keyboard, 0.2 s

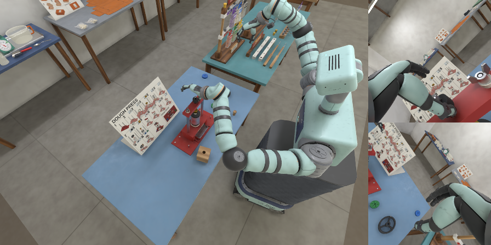R 308 556 899, 0 100 0, -94 0 35, 46, tips 12 10 105, 18 68 105, 3 69 105. L 3 683 626, -33 91 24, 75 41 -53, 81, tips 23 9 102, 18 -89 104, 3 -89 105. Base. Camera 1019, -4 83 55, 100 5 0

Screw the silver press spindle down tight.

R> d1 L> a15 f2
